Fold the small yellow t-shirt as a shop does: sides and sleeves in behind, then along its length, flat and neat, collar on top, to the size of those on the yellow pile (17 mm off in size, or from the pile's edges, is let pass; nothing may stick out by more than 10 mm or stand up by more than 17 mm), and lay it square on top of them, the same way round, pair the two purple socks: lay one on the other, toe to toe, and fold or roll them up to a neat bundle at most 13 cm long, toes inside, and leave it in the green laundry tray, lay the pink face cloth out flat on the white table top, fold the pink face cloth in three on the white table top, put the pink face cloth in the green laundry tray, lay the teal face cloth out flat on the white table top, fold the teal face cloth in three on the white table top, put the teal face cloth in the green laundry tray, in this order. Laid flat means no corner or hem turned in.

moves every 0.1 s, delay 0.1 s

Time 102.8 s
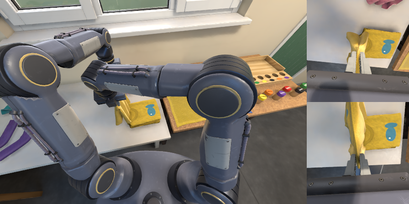C555 R456617323495597522597500524008e529538279 L448617357503599489597500524008e438538288 E503555

R489509496 L489509497
R488510497 L488510497
R490511497 L490511497
R493512497 L493512497
R498513498 L498513498
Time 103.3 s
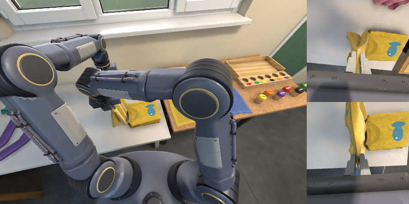C555 R450622322495597522597500524008e523541280 L442623356503599489597500524008e436538288 E503555

R503514499 L503513500
R508512500 L508512500
R511509501 L511509501501500501500
R513506501500500501500 L514506501
R515504502500500502500 L515504502500500502500
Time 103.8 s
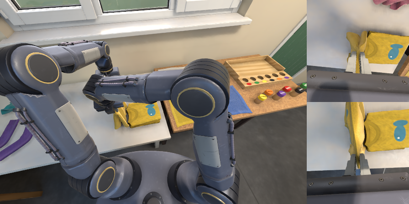C555 R453629322494597522597500524008e523541281 L444629357502599490597501524008e437539291 E503555

R517504502500500502500 L516504502
R517503502499500502500 L517503503499500502500
R517503502499501503500 L517502502500500502500
R516503502499500503500 L516503502500500503500
R516504502499500503500 L516504502499500504500
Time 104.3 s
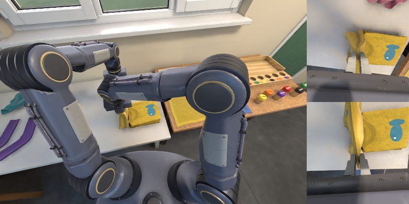C555 R461631324490597521597505523008e529539282 L452631358499599489597504524008e441540294 E503555

R516505502499500504500 L516505503499501504500
R515505502500500504500 L515505502499500504500
R515505502500500504500 L515505502499500504500
R514505502499500504500 L514505502499500504500
R515506502499500504500 L514506502500500504500
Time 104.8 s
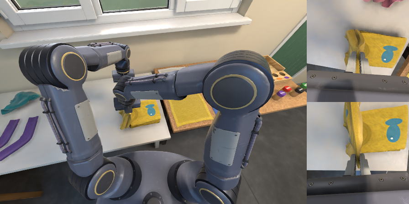C555 R468634325484597520596511524008e537537283 L460634360491599487596512524008e447542298 E503555

R514506502499500504500 L514506502500500504500
R514507501499500504500 L514506502499500504500
R514507502499500505500 L514507502499500504500
R514508502499500505500 L513508502499500505500
R513508502499500504500 L514508502499500505500
